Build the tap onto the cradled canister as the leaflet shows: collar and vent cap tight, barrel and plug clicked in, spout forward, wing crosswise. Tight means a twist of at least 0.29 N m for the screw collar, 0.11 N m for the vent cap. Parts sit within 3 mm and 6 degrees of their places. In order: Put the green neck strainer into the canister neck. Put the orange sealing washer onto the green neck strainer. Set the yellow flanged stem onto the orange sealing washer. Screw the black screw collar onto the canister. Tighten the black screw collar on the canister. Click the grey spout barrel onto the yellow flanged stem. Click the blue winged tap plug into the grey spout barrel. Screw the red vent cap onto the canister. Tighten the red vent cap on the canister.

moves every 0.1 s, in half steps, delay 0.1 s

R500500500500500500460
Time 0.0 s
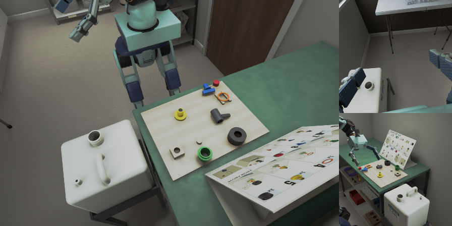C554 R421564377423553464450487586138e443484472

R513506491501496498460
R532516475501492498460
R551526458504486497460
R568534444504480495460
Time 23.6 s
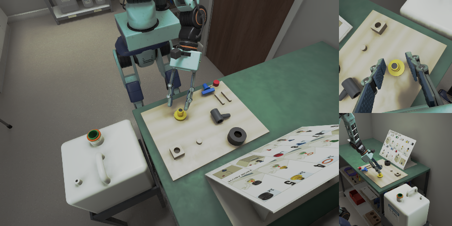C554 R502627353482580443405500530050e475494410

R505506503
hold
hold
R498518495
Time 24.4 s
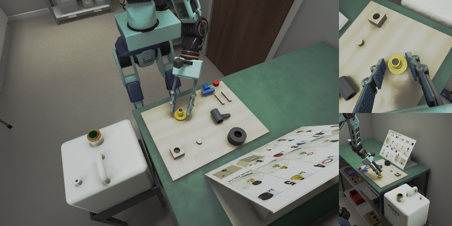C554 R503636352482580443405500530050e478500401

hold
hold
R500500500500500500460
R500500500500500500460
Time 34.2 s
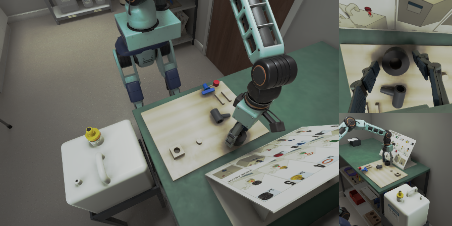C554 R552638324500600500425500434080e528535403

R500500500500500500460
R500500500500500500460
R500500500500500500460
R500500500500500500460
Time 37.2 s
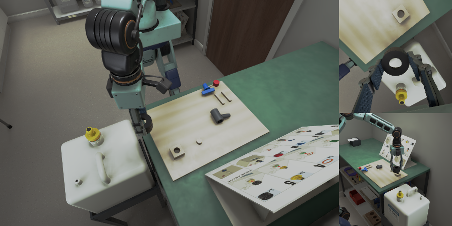C554 R470610323501600500506500400057e495507400

R393498496500466500500e445500476
R393498496498466499500e442502477
R393500498500466500500
R393502496499466502500
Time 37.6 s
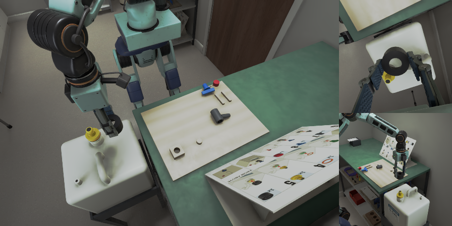C554 R446609322500600501531501405057e483507395

R393504496499466502500
R395512497500466500500
R406524498500470500500
R441538499497482501500
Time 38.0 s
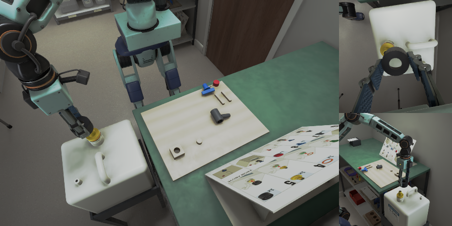C554 R423611322500600501555501416057e469510389

R477546498497492501500
R496530500
hold
hold
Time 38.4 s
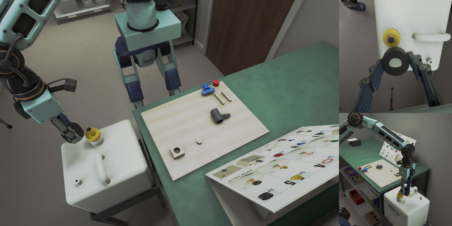C554 R415619322500600501562501422057e463514386

hold
R515502509
R529504523
R539514529
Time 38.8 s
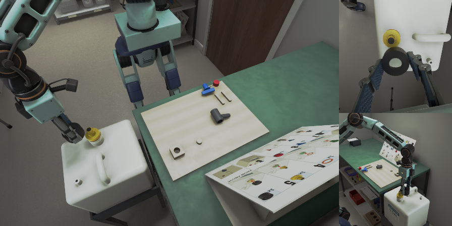C554 R416619323500600501562500422057e464513387

R540528532503500499500
R526536521
R508536506
R500526500
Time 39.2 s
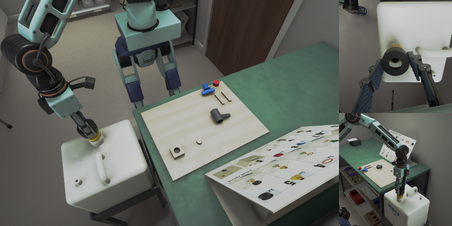C554 R424624328500600501562501422057e469510389

R500512500
R500502500
hold
hold
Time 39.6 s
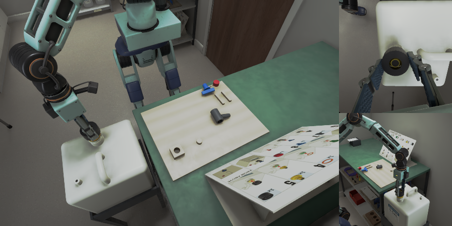C554 R424628328500600501562501422057e468512388

R498500499
R497502501498500499500
hold
R500502500
R501506498
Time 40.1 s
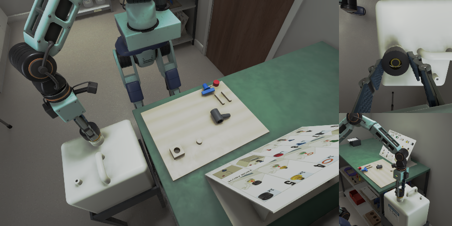C554 R423628328500600500562500422057e468512388

R500510500
R500512500
R502514501
R500516500
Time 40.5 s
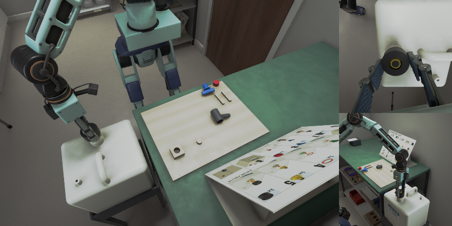C554 R423630328500600501562500422057e468513387

R500516500
R500512500
R500510500
hold
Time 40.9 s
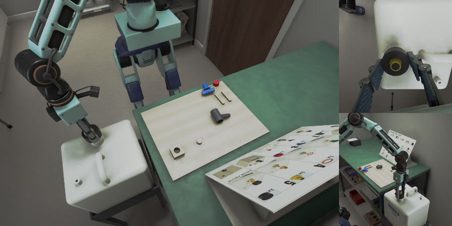C554 R423632328501600500562500422057e467514386

hold
R500508500
R502504501
R503504499
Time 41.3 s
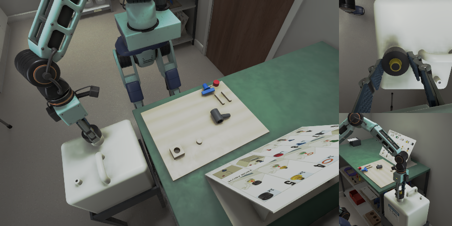C554 R423632328501600500562499422057e467514386

R504504497
hold
R504504502
R503502504
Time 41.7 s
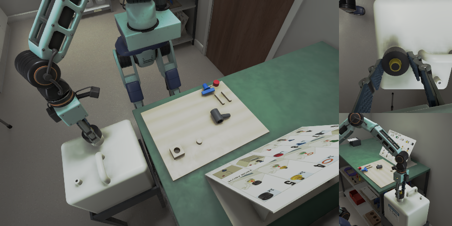C554 R424632328500600501562500422057e467514386

R502502505
R496498503
R495500502
R493500501
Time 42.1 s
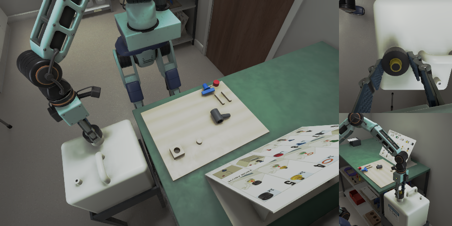C554 R424633328501600500562500422057e468514386

R494500499
R495500497
R497498496
R500498496
hold
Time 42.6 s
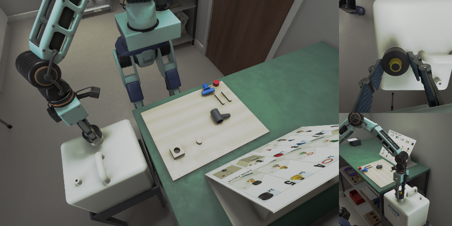C554 R424633328501600501562500422057e467514386

hold
R498498499
hold
hold
R500500500
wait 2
R498504499
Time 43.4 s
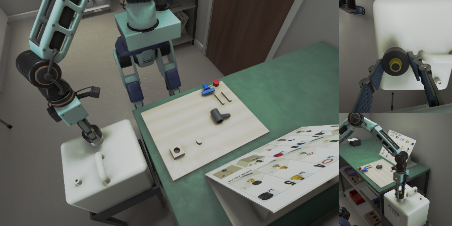C554 R424633328500600501562500422057e468514386

R498506499
hold
hold
R498504499499546502500
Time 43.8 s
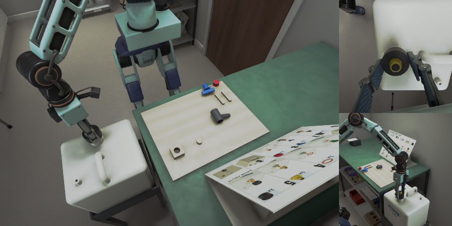C554 R424633328501600501562500422057e467514386

R498504499500592500500
R496504498500608500500
R496504498500610500500
R498504499501610503500
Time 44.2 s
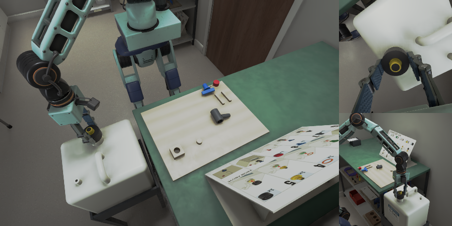C554 R423633328501600500503500400057e472517384

R498504499502610501500
R498504499502608501500e535530486
R498504499502610501500
R498504499502608501500
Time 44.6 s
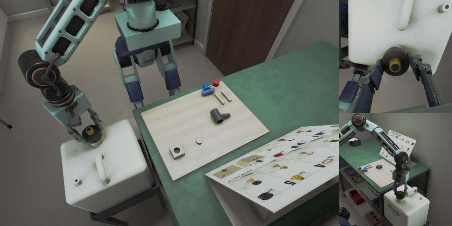C554 R423633328501600500428500430057e479521382

R498504499500612500500
R498504499500612500500
R498504499502610501500
R498504499501610498500
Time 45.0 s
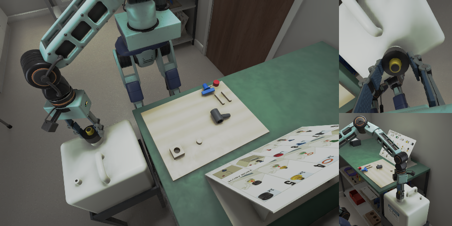C554 R423634328500600499400500506057e485527380

R498506499500610500500
R500506500500612500500e524534491
R500506500500612500500
R500506500502610501500
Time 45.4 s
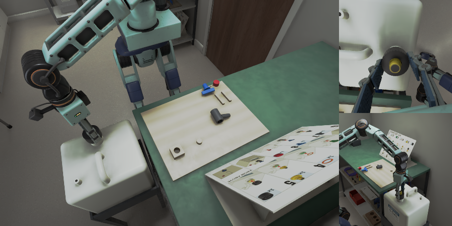C554 R423634328500600499437500578057e489533378

R500506500502610501500
R500506500500610500500
R500506500500608500500e514530493
R500506500503610499500
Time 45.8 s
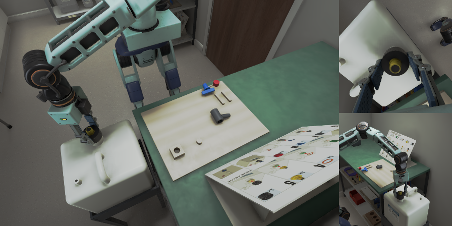C554 R423634328499600499515501599057e493538377

R500506500503610499500
R500506500502610501500
R500506500502610501500e510530493
R500506500501610498500
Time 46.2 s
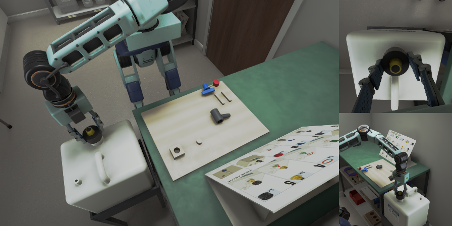C554 R423634328499600500583501556057e495544376

R500506500501610498500
R500506500501610498500e504526495
R500506500501608498500
R500506500501610498500
